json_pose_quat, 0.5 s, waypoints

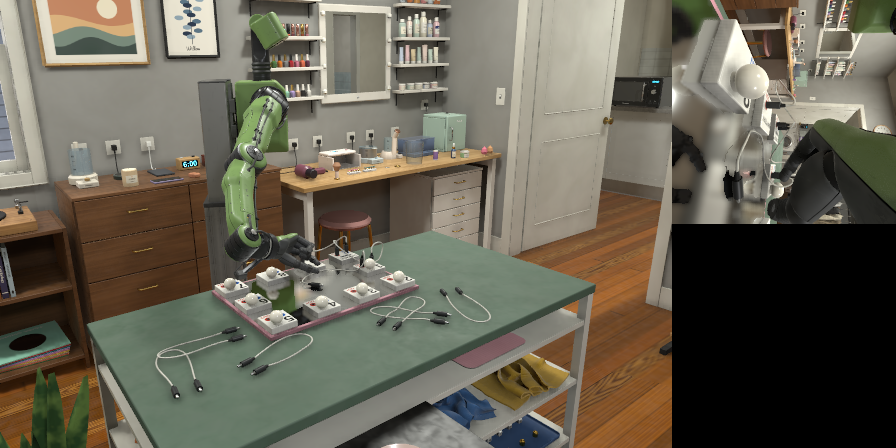R 169 -634 910, 83 -5 -55, 16 97 15, 12, tips 15 28 125, 15 66 125, 6 43 74, -10 40 66. Base. Camera 89 -1919 1415, 10 95 -29, 99 -11 -2
{"arm": {"position": [0.169, -0.634, 0.910], "rotation": [0.473, 0.108, 0.874, 0.030], "gripper": 0.012, "thumb": [0.015, 0.028, 0.125], "index": [0.015, 0.066, 0.125], "middle": [0.006, 0.043, 0.074], "ring": [-0.010, 0.040, 0.066]}, "base": [0.000, 0.000, 0.000]}

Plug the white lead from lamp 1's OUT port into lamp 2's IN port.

{"arm": {"position": [0.163, -0.633, 0.861], "rotation": [0.457, 0.134, 0.879, -0.026], "thumb": [0.016, 0.028, 0.125], "index": [0.016, 0.065, 0.125], "middle": [0.006, 0.044, 0.074]}}
